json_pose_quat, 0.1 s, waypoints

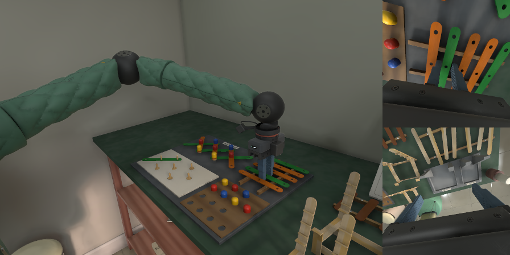R 679 -511 255, 0 0 -100, 0 -100 0, 110. L 816 -27 30, 0 0 -100, 100 6 0, 23. Base. Camera 309 -445 422, 49 80 -34, 83 -55 -9
{"right": {"position": [0.679, -0.511, 0.255], "rotation": [0.001, -1.000, 0.000, 0.001], "gripper": 0.110}, "left": {"position": [0.816, -0.027, 0.030], "rotation": [0.001, -0.687, -0.727, 0.002], "gripper": 0.023}, "base": [0.000, 0.000, 0.000]}

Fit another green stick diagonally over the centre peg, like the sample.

{"right": {"rotation": [0.000, -1.000, 0.000, 0.000]}, "left": {"gripper": 0.000}}
